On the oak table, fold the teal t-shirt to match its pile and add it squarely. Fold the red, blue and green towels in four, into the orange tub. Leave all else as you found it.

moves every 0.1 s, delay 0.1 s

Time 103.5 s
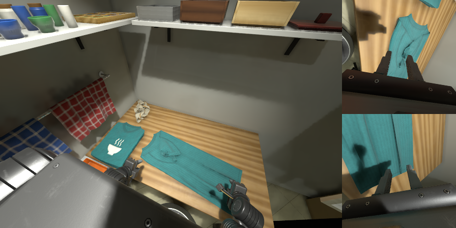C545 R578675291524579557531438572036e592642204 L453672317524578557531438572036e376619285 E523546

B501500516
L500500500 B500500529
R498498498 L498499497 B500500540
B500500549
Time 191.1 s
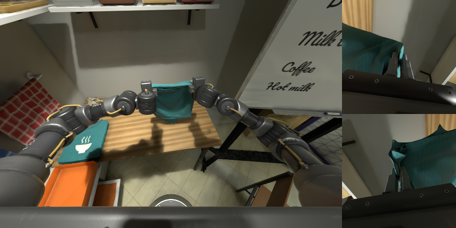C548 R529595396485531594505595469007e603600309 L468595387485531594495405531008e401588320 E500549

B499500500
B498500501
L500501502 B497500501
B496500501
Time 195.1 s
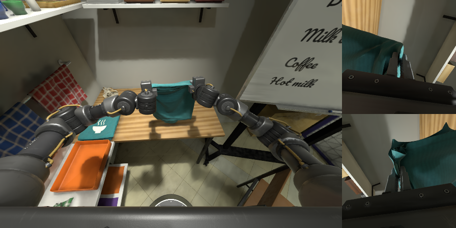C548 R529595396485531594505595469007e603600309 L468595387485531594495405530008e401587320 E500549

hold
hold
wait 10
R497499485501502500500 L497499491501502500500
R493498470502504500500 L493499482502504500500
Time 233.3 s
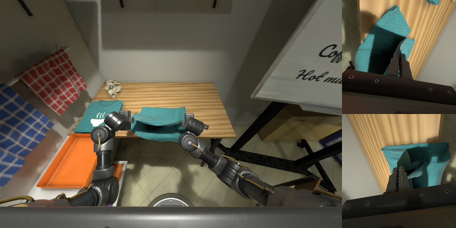C548 R525648369499573568503568427003e565635284 L435647371501577564500436577004e429641271 E500549

R504488513490503501500e507480526 L503489508494500501500
R501493506494502501500e499493509 L501493504
R500496502e498499503 L499497501499500500500
L500499500
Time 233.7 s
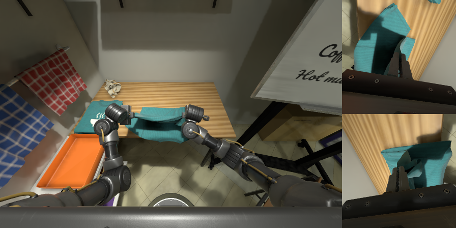C548 R526644373500581559500559419003e570625298 L436644374500581559500441581004e441637280 E500549

hold
hold
hold
hold
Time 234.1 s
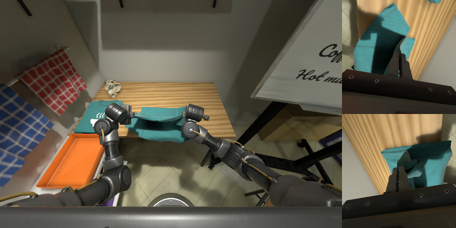C548 R526644374500581559499559419003e570624299 L436644374500581559500441581004e441637280 E500549

hold
hold
hold
hold
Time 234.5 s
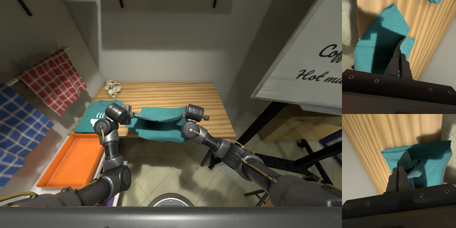C548 R526644374500581559499559419003e570624299 L436644374500581559500441581004e441637280 E500549

hold
R500500500
B502500500
B509500500
B518500500
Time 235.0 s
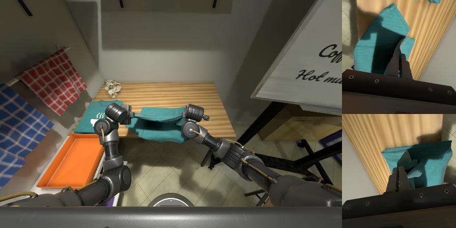C548 R526643374500581559499559419003e570625299 L436643375500581559500441581004e441637280 E500549

B527500500
B535500500
B543500500
B550500500
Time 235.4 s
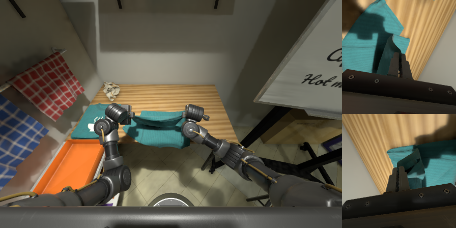C548 R526643374500581559499559419003e570625296 L436644374500581559500441581004e441637278 E500549

B556500499
B560500499
B564500500
B567500500
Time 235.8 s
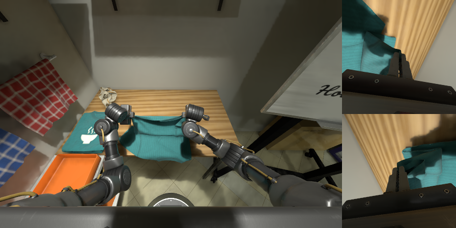C548 R526644374500581559499559419003e570625295 L436644374500581559500441581004e441637277 E500549

B570500500
B570500500
B568500500
B566500500
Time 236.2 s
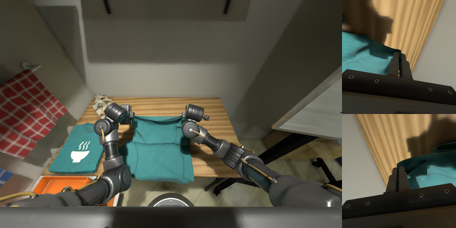C548 R526644373500581559499559419003e570624294 L436644374500581559500441581004e441637276 E500549

B564500500
B557500499
B553500499
B547500500
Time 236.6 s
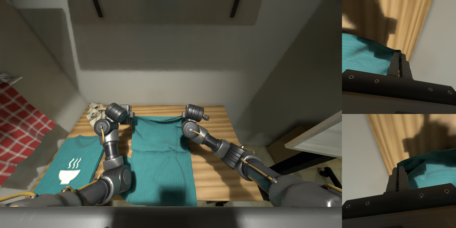C548 R526644373500581559499559419003e570624295 L436644374500581559500441581004e441637277 E500549

B539500500
B531500500
B524500500
L500498498 B515500500
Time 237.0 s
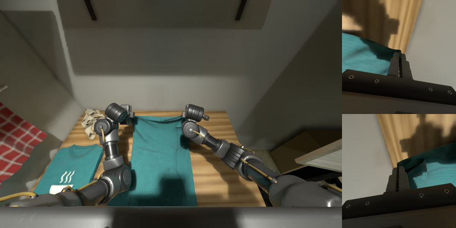C548 R526644373500581559499559419003e570624297 L436644374500581559500441581004e441637278 E500549

hold
hold
hold
hold
